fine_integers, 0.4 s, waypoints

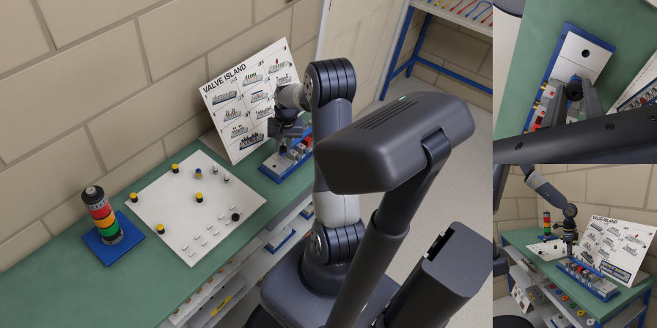R 435 -237 898, 0 -1 -100, 72 69 0, 23. Base. Camera -132 506 1904, 46 -46 -76, -71 -71 0
43539,-23749,89815,12337,28836,-82,2290,0,0,0

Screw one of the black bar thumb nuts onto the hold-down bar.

43458,-23632,89667,20414,23833,-109,45,2,-1,-2
